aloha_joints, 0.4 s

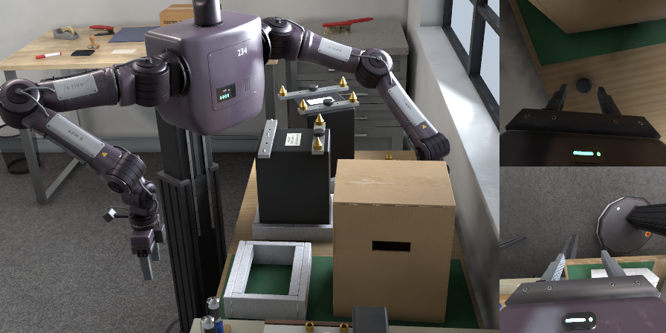R joints 79 114 -121 137 -56 -25 -115, 179 -368 890, 0 1 -100, -63 77 0, 70. L joints 70 37 -115 51 -50 9 43, 531 366 755, 0 0 -100, -93 -37 0, 58. Torso joints 809. Base. Camera 1282 -1053 1790, -65 61 -45, 71 70 -7
[1.219, 0.643, -2.013, 0.891, -0.877, 0.159, 0.749, 0.53, 1.383, 1.984, -2.117, 2.390, -0.972, -0.439, -2.012, 0.64, 0.809, 0.000, 0.000, 0.000]

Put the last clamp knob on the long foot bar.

[1.170, 0.593, -2.056, 0.801, -0.813, 0.205, 0.752, 0.41, 1.383, 1.981, -2.122, 2.387, -0.967, -0.441, -2.014, 0.64, 0.811, 0.000, 0.000, 0.000]
